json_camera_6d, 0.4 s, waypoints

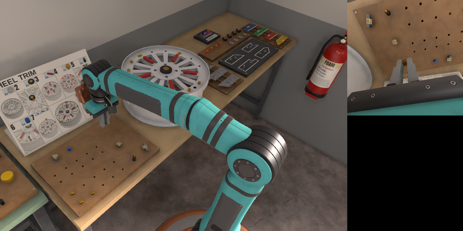R -263 26 1055, -8 71 70, -65 49 -58, 11. Base. Camera 919, 8 -71 -70
{"arm": {"position": [-0.263, 0.026, 1.055], "rotation": [0.757, 0.500, -0.421, -0.648, 0.491, -0.582], "gripper": 0.011}, "base": [0.000, 0.000, 0.000]}

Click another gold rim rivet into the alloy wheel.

{"arm": {"position": [-0.212, -0.121, 1.131], "rotation": [0.757, 0.502, -0.419, -0.649, 0.498, -0.575], "gripper": 0.000}, "base": [0.000, 0.000, 0.000]}
